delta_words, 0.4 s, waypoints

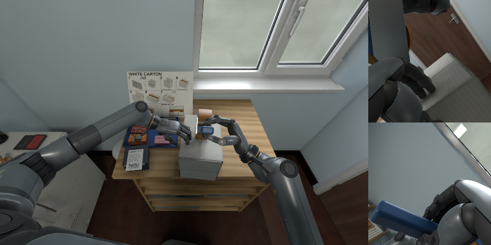R 73 379 314, -99 0 12, 11 -45 89, 17, tips 16 28 124, 25 59 124, 6 63 124, -14 68 120. L -15 575 403, 42 91 -5, -90 42 11, 46, tips 17 -16 124, 26 -78 125, 6 -80 124, -15 -78 121. Base. Camera 770, 0 74 67, 100 0 0

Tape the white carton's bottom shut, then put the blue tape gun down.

R left 3 down 8 near 26 tipaway 0 close 16t510534486i499488495m500483491r500493498 L left 1 down 7 away 1 tipleft 1 close 3t500498500i500499500m500508500r500500500 B500500500
